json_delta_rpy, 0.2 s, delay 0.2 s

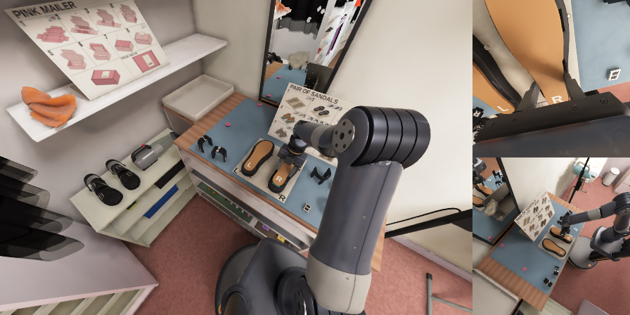R 451 235 76, -21 0 -98, -2 -100 0, 52. Base. Camera 1 197 707, 48 34 -81, 58 -82 0

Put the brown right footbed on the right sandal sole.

{"arm": {"position": {"x": -0.1, "y": 0.3, "z": -6.0}, "grip": 0.39}}
